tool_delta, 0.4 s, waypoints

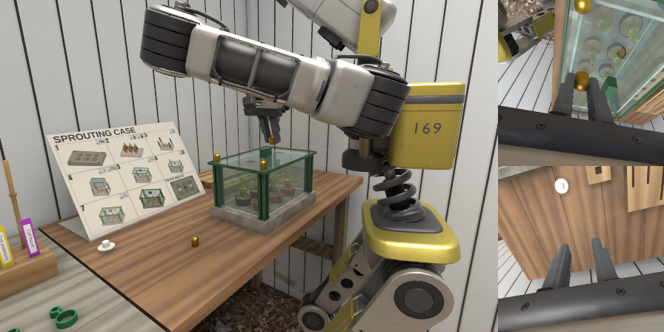R 98 95 1144, 1 100 0, -79 0 61, 29. L 61 114 748, 21 94 27, -79 0 62, 18. Base. Camera 1156, -1 25 97, 100 2 0

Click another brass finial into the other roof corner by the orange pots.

R500500500500500500500 L364488559500499500491 B500500500
